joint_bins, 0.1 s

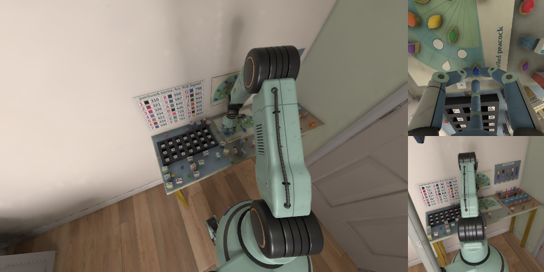R joints 21 42 99 5 33 -167, 468 -184 835, 0 1 -100, -79 61 0, 20, tips 0 -18 146, 16 9 146, -16 9 146. Torso joints 290. Base. Camera 38 180 1532, 54 -25 -81, -42 -91 0

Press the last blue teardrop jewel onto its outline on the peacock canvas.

128 128 128 128 128 128 38 128 128 128 128 128 128 128 128 128 128 128 128 128
